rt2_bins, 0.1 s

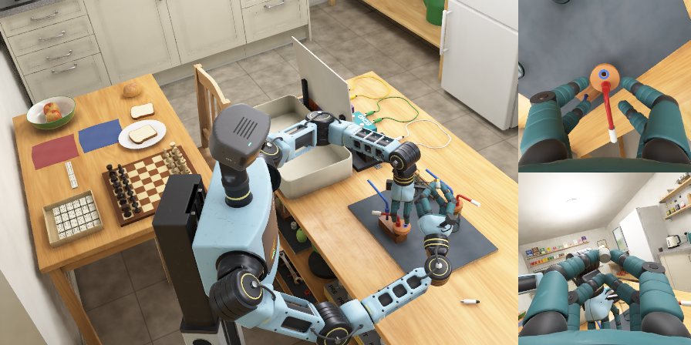R 537 167 323, 3 91 41, 93 12 -33, 9, tips 19 -13 130, 19 12 131, -19 5 130, -19 -5 130. L 467 285 122, 0 0 -100, -20 -98 0, 39, tips 19 28 131, 19 -27 131, -19 -27 131, -19 27 131. Base. Camera 353 -1015 1394, -18 75 -64, 98 12 -13

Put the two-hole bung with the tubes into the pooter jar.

0 128 128 128 128 128 128 255 128 128 128 128 128 128 128 128 128 128 128 128 128 128 121 128 128 129 132 128 128 128 128 128 128 128 128 128 128 128 128 128 128 128
